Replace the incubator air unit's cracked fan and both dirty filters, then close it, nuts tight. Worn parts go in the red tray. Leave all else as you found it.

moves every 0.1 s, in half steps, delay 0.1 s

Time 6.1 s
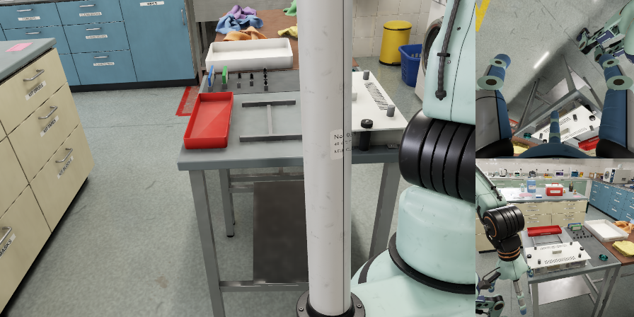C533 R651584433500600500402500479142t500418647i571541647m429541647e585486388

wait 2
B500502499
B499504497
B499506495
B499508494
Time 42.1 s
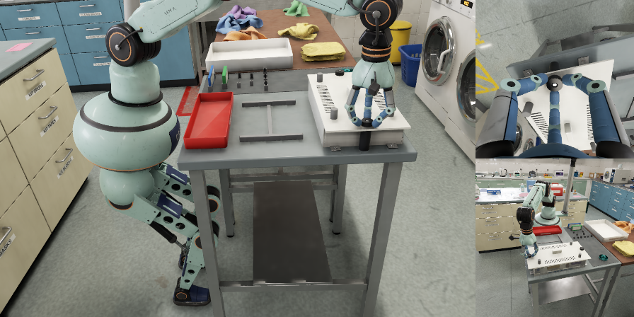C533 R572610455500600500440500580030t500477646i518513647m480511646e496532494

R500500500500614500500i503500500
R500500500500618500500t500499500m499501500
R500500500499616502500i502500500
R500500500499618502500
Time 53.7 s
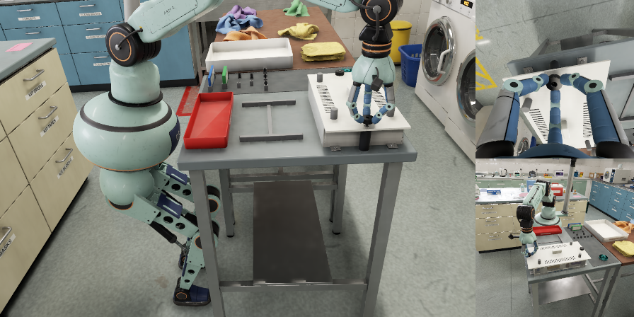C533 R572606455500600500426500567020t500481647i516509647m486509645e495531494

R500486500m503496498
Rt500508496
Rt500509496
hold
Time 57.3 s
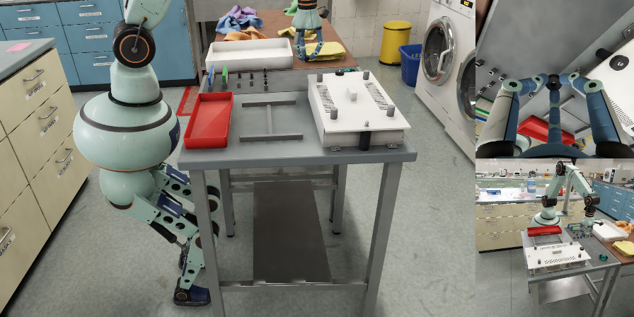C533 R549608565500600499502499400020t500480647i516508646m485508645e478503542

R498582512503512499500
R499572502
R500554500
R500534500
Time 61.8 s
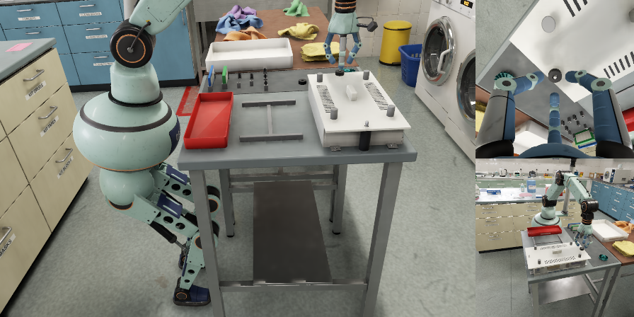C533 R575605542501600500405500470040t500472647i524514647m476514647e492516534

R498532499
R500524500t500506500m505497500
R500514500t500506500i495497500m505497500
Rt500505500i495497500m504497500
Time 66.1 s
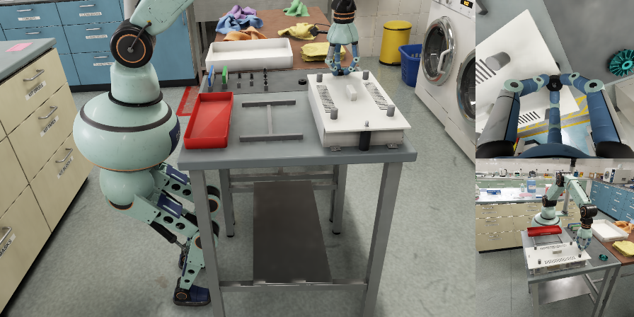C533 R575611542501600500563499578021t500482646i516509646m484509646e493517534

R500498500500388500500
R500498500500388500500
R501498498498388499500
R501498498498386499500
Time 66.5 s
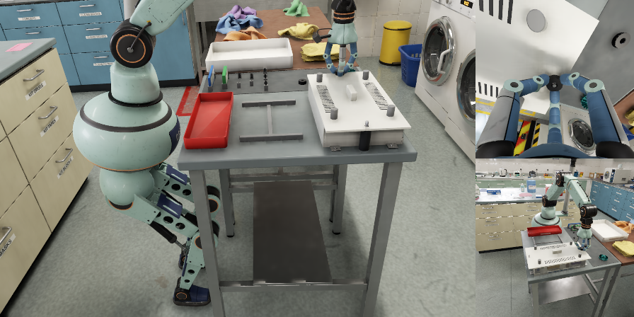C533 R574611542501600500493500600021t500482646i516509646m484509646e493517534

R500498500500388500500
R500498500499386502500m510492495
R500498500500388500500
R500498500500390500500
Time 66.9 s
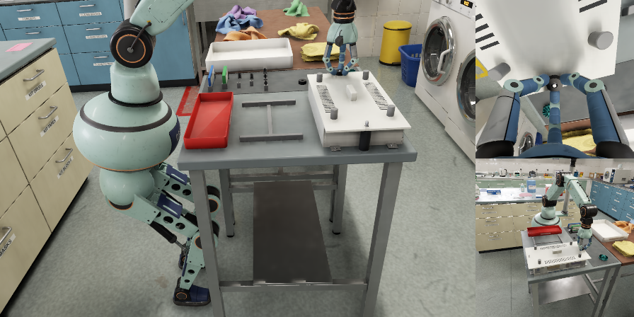C533 R574611542501600500420501559021t500482646i516509646m484509646e493517534

R501498498500398500500
R502498501500436500500
R500498500500476500500
hold
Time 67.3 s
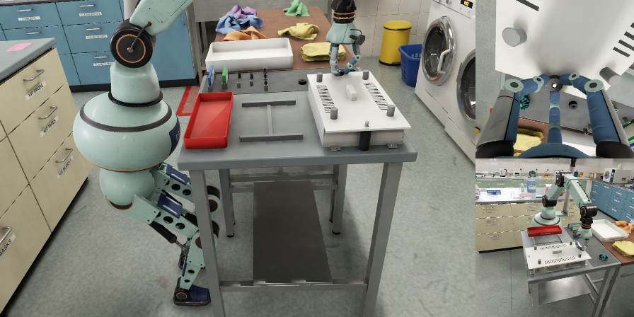C533 R574611542501600500401501514021t500482646i516509646m484509646e493517534

hold
R500498500500502500500t500508497i493493496m508494496
R502498501500504500500t500503499i497498499m503498499
R502498501500506500500t500499500i501501500m499501500
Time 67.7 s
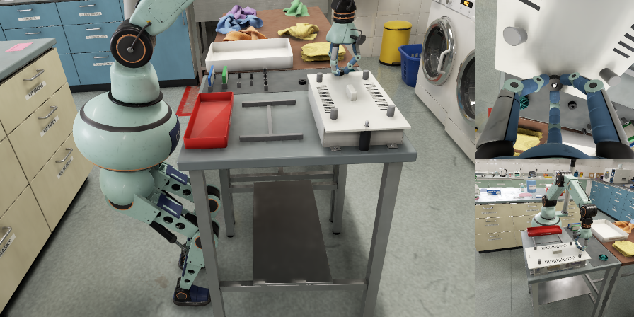C533 R574610542501600500401501516022t500481647i516509647m483510647e493517534

R500498500500512500500t500497500i503501500m497501500
R500498500500552500500t500495500i504502500m496502500
R500500500500594500500t500494500i505503500m495502500
R500502500500614500500t500496500m497502500
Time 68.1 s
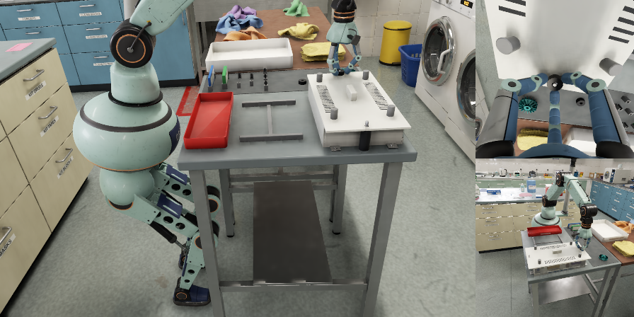C533 R575610542501600500415500552031t500477647i520511647m480512647e493517534

R500502500500616500500
R500500500500618500500
R500500500500616500500
R500500500500618500500
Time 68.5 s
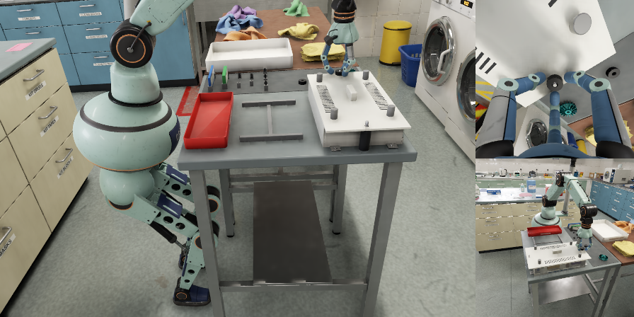C533 R575610542501600500487500599035t500475647i523513647m478513647e493517534

R500500500500616500500
R500500500500618500500
R500500500500618500500
R500500500500616500500
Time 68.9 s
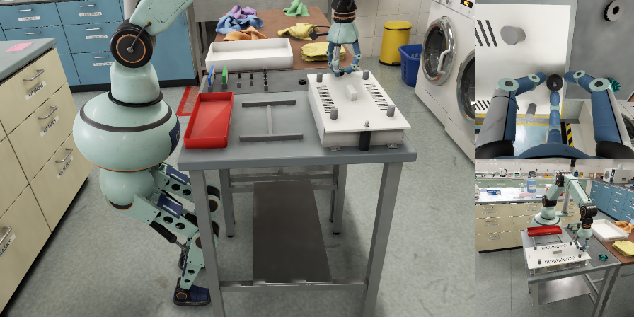C533 R575610542501600500576500565035t500475647i523513647m478513647e493517534

R500500500500616500500
R500500500500618500500
R500500500500618500500
R500500500501616498500
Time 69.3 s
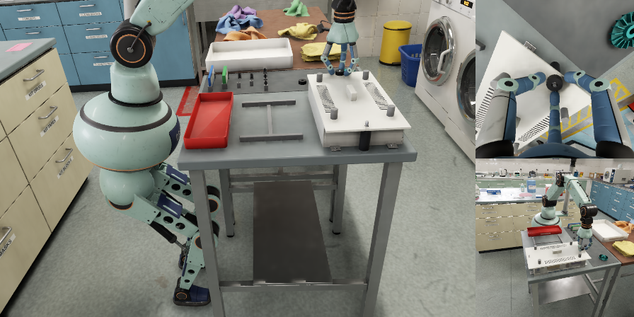C533 R575610542500600500600500492035t500475647i523513647m478513647e493517534

R500500500501616498500
R498500499500618500500
R500500500500618500500
R500500500500614500500
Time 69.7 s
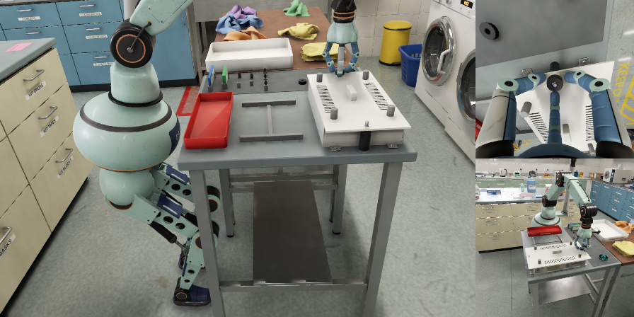C533 R575610542501600500547500412035t500475647i523513647m478513647e493517534

R500500500500616500500
R500500500500616500500
R500500500501618498500
R500500500499616497500
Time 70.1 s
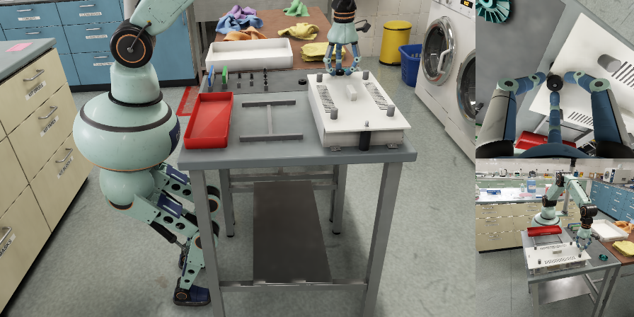C533 R574610542501600500461500408035t500475647i523513647m478513647e493517534

R500498500500614500500t500505500i495497500m505497500
R500500500500616500500
R500500500500610500500t500505500i495497500m505497500
R500500500500566500500t500505500i495497500m505497500
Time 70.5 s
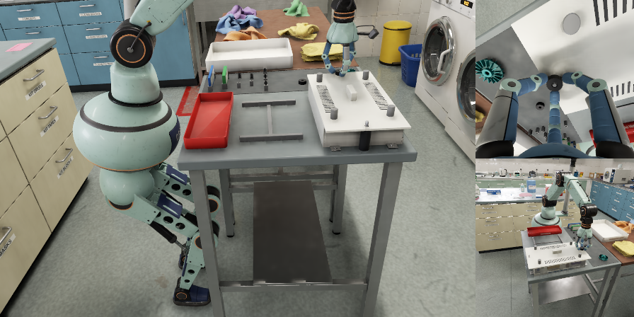C533 R574610542501600500406501465025t500480647i518510647m482510647e493517534

R500500500500514500500t500505500i495497500m505497500
R500500500500454500500t500501499i498499499m502499499
R500500500500406500500t500504498i494497497m506496497
R500500500500386500500t500508496i490493494m511495494
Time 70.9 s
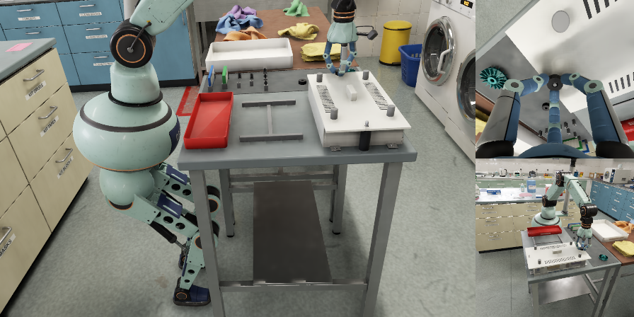C533 R574610542501600500422501437022t500481647i516510647m483509647e493517534

R501500498500382500500t500511495i487491492m515494492
R501500498500380500500i488491493
R500498500500382500500m514495493
R500498500500384500500t500509496
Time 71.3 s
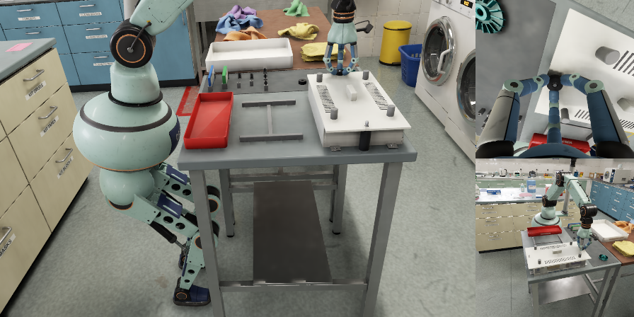C533 R574610542501600500511500401020t500482646i515510646m484508646e493517534

R500498500500382500500
R500498500500380500500
R502498501499384502500
R502498501499382502500
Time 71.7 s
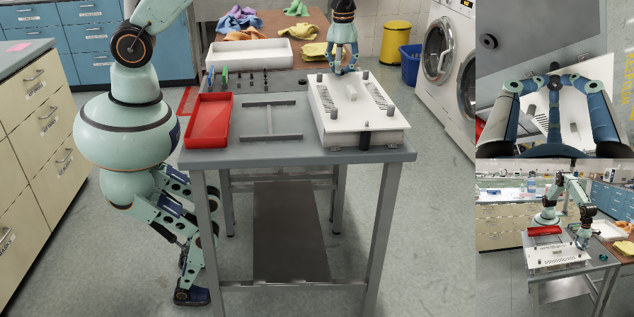C533 R574610542500600500584500446020t500482646i515510646m484508646e493517534

R500498500500380500500
R500498500500380500500i489490494m515496494
R500498500500382500500
R500498500500382500500
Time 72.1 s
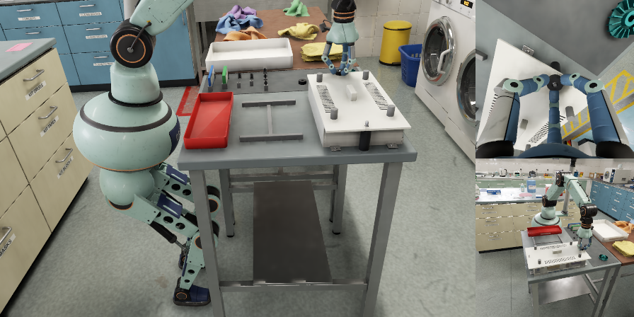C533 R574610542501600500597499523020t500482646i516509647m484508647e493517534

R499498502500382500500
R499498502499380502500
R499500502499382502500
R499500502500384500500
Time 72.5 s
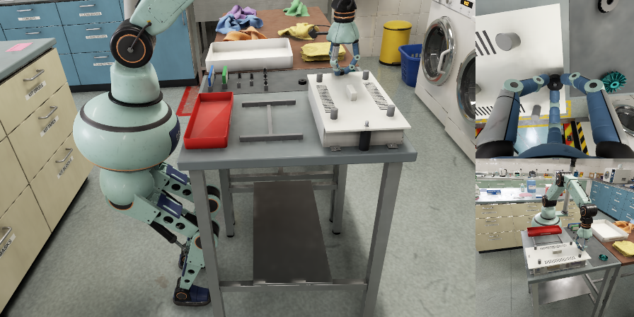C533 R575610542500600500542500591020t500482646i516509647m485509647e493517534

R498498499500384500500
R498498499500382500500
R498500499500382500500
R498498499500382500500
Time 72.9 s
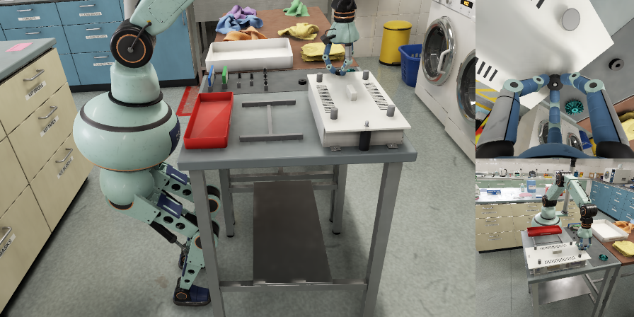C533 R575610542501600500446500584020t500482646i516509647m485509647e493517534

R498498499497380501500
R498500499498384499500
R498498499500392500500
R499498497500434500500
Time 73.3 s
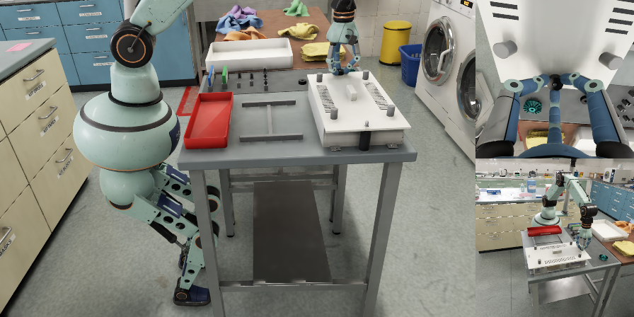C533 R574610542501600500402501519020t500482646i517509647m485509647e493517534

R501500498500476500500
hold
hold
R501500498500504500500t500507497i491493495m510497495
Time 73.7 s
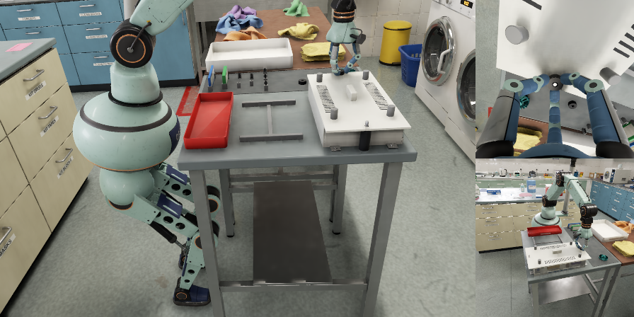C533 R575610542501600500401501514020t500482646i517509647m485509647e493517534

Rt500502499i497498498m504499498
R499500497500506500500t500499500i501501500m499500500
R499500497500514500500t500497500i503501500m497501500
R501502498500552500500t500495500i504502500m496502500
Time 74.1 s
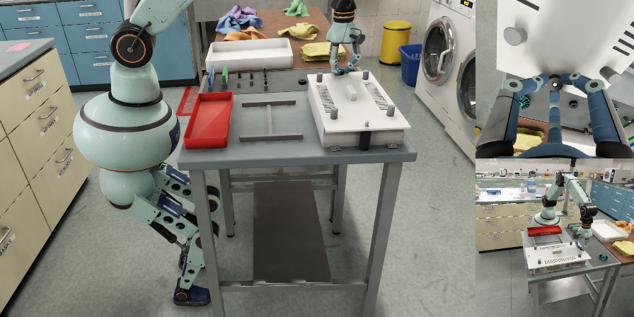C533 R574610542501600500403501525025t500479647i518510647m482510647e493517534

R500502500500594500500t500493500i505503500m494504500
R500500500500614500500t500496500
R500498500500618500500i502502500m497502500
R500500500500618500500
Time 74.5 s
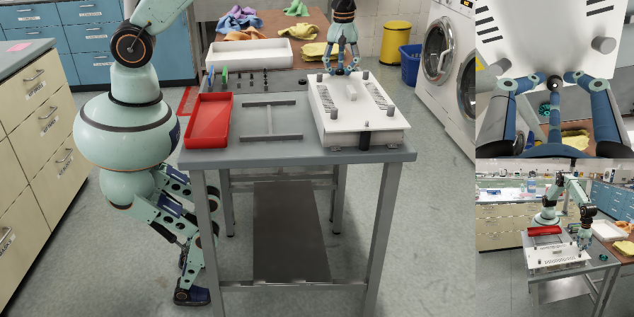C533 R574610542501600500446500584036t500474647i522513647m478513647e493517534

R500500500500616500500
R500500500500618500500
R500500500500616500500
R500500500500618500500
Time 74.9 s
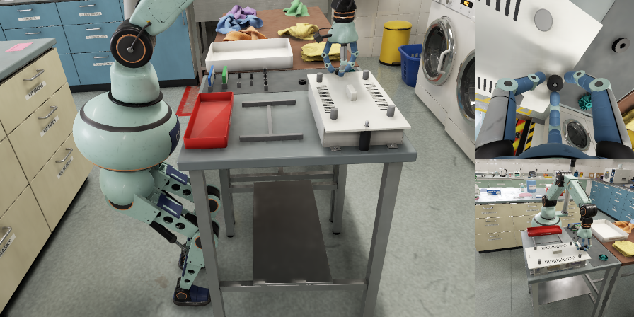C533 R574610542501600500530500595036t500474647i522513647m477513647e493517534

R500500500500618500500
R500500500500618500500
R500500500500616500500
R500500500501616498500
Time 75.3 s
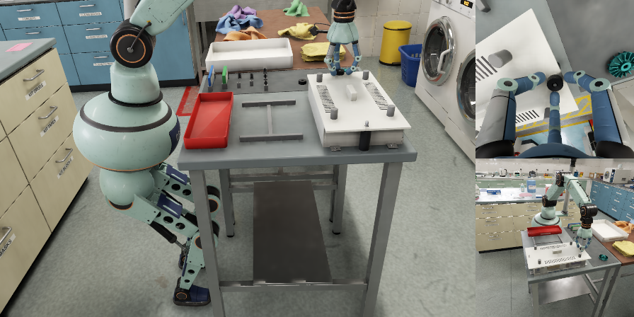C533 R574610542500600500594500535036t500474647i522513647m477513647e493517534

R500500500501616498500
R500500500500618500500
R500500500500618500500
R500500500500618500500
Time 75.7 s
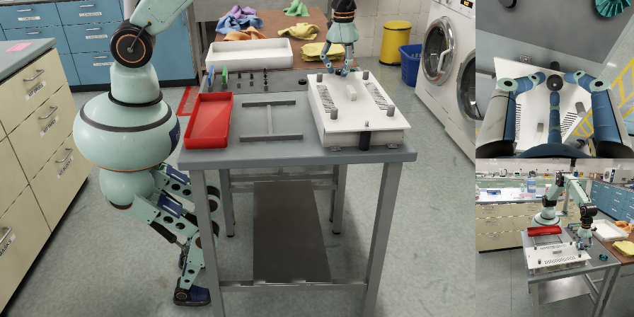C533 R574610542501600500581499441036t500474647i522513647m477513647e493517534

R500500500501616498500
R500500500501618498500
R500500500500616500500
R500500500500618500500
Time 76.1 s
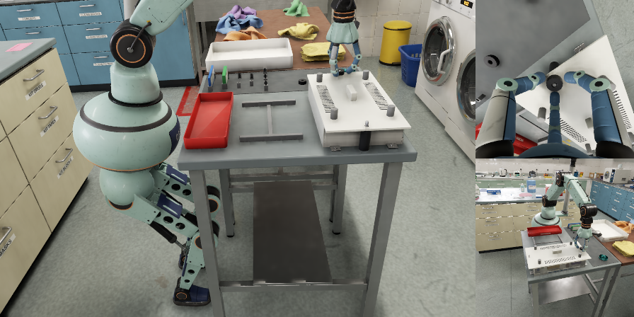C533 R574610542501600500515500401036t500474647i522513647m477513647e493517534

R500500500500616500500
R500500500500616500500
R500500500500616500500t500505500i495497500m505497500
R500500500501618498500
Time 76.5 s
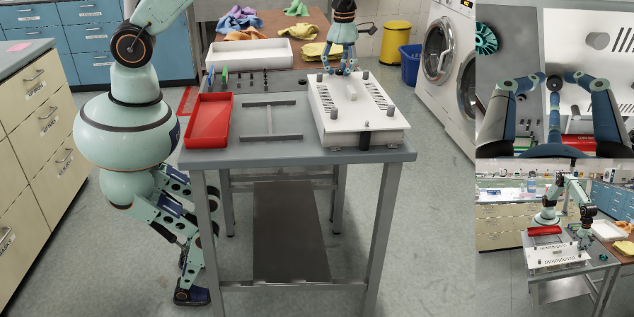C533 R574610542500600500433500426034t500475647i522513647m478513647e493517534

R500500500499608497500t500505500i495497500m505497500
R500500500500566500500t500505500i495497500m505497500
R500500500500518500500t500505500i495497500m505497500
R500500500500456500500t500503500i499500499m503498499
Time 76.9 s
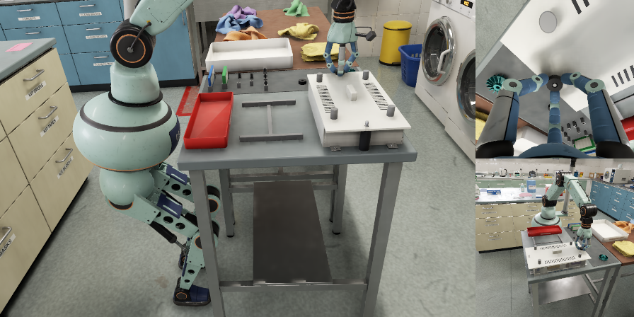C533 R575610542501600500405501467023t500481647i517510648m483510648e493517534

R500500500499406502500t500503498i494497497m506496497
R500502500499384502500t500507496i490494494m511495494
R500500500500382500500t500510495i487492493m514493492
R500498500500384500500
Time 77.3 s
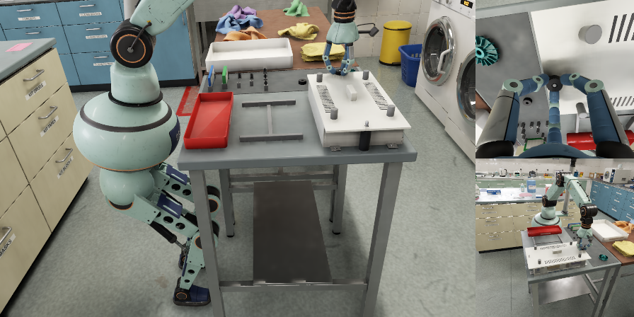C533 R575610542501600500457500410021t500481646i516509646m484509647e493517534

R500498500500384500500
R500498500500380500500
R498498499500382500500
R498498499500384500500
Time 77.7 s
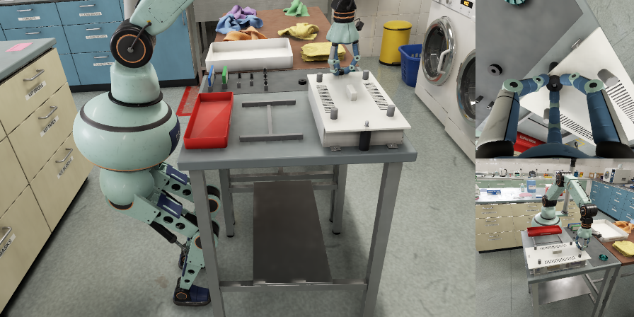C533 R575610542501600500554499416021t500481646i516509646m484509647e493517534

R500498500499384502500
R500498500499382502500
R500498500500382500500
R500498500500384500500
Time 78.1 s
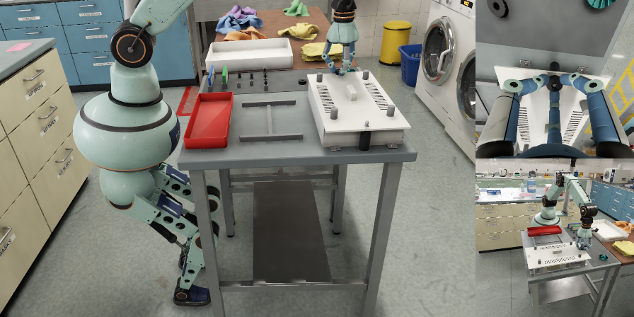C533 R575610542501600500599499489021t500481646i516509646m484509647e493517534

R500498500500382500500
R501498498499382502500
R501498498499382502500
R500498500500384500500
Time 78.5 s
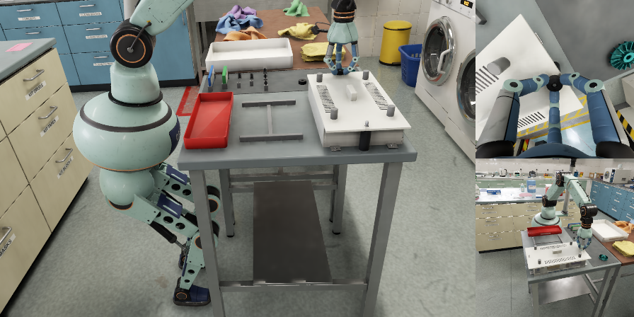C533 R574610542500600500578500563021t500481646i516509646m484509646e493517534

R500498500500384500500
R501498498500380500500
R501498498500382500500
R500498500500382500500
